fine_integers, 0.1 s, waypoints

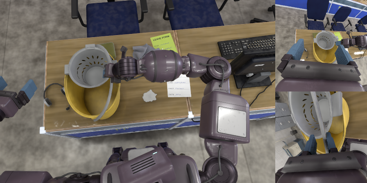R 570 123 1105, 24 51 -82, -4 -84 -54, 31. L 462 382 1353, 85 -26 -46, -24 -96 10, 94. Camera 235 33 1902, 29 -4 -96, -11 -99 1
57049,12288,110498,-25630,1352,-2929,3124,46156,38192,135252,25054,-2354,14984,9400

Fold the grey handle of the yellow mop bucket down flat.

57124,9573,106960,-25004,1307,-2872,3122,46222,38200,135252,25061,-2345,14986,9400
